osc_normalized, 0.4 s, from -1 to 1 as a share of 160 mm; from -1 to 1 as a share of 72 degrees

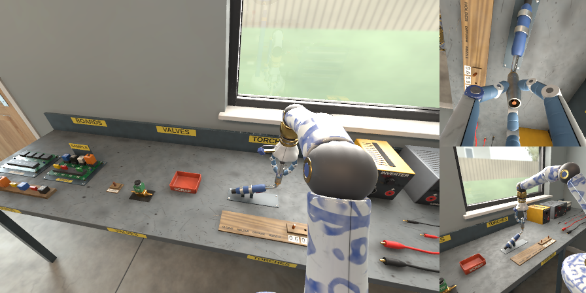R 585 21 181, 2 -2 -100, 95 -30 2, 18, tips 0 -16 145, 16 9 145, -15 9 146. Base. Camera 25 166 709, 78 14 -60, 17 -99 0

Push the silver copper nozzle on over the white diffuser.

[-0.005, -0.001, 0.007, 0.000, 0.000, 0.000, 0.75, 0.000, -0.184, 0.113, 0.221, 0.118, 0.170, -0.222, 0.125, 0.178, 0.000, 0.000, 0.000]
